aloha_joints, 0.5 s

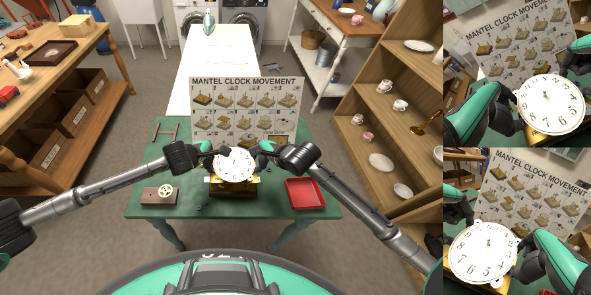R joints 5 37 -32 119 18 -62 51, 418 -111 970, 1 28 -96, 100 -1 1, 17, tips 13 24 124, 15 69 125, 6 43 74, -10 40 66, -22 39 60. L joints 32 39 -65 115 15 -65 76, 417 31 970, 0 -27 -96, -100 -1 0, 17, tips 14 -24 124, 15 -69 125, 6 -43 74, -10 -40 66, -21 -39 60. Torso joints 436. Base. Head 0 52. Camera 77 0 1489, 62 0 -78, 0 -100 0
[0.561, 0.681, -1.132, 2.000, 0.260, -1.139, 1.331, 0.18, 0.014, -0.024, 0.124, 0.015, -0.069, 0.125, 0.006, -0.043, 0.074, -0.010, -0.040, 0.066, -0.021, -0.039, 0.060, 0.094, 0.653, -0.564, 2.069, 0.317, -1.085, 0.888, 0.18, 0.013, 0.024, 0.124, 0.015, 0.069, 0.125, 0.006, 0.043, 0.074, -0.010, 0.040, 0.066, -0.022, 0.039, 0.060, 0.436, 0.000, 0.000, 0.000, 0.002, 0.899]

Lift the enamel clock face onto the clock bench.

[0.579, 0.686, -1.115, 2.037, 0.290, -1.178, 1.321, 0.00, 0.016, -0.039, 0.121, 0.017, -0.055, 0.121, 0.006, -0.043, 0.072, -0.010, -0.040, 0.064, -0.021, -0.039, 0.057, 0.109, 0.661, -0.550, 2.107, 0.342, -1.129, 0.888, 0.18, 0.017, 0.024, 0.124, 0.015, 0.069, 0.126, 0.006, 0.043, 0.074, -0.010, 0.040, 0.066, -0.021, 0.039, 0.060, 0.436, 0.000, 0.000, 0.000, 0.000, 0.898]
